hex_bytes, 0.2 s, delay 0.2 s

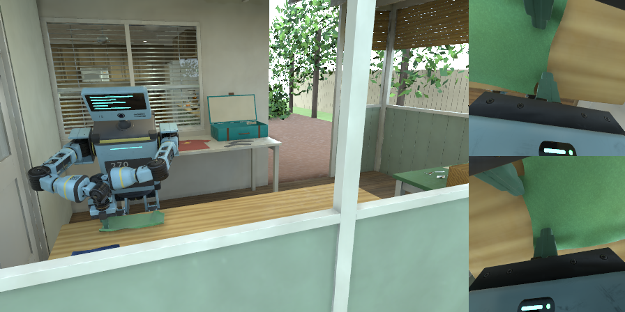R -649 732 1386, -6 98 20, 97 0 26, 0. L -702 732 1464, 4 99 -14, -97 0 -26, 0. Base. Camera 1547, 0 26 96, 100 2 0

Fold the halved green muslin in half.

7E67F57FA800800800FFF800800800800800800FFF800800800
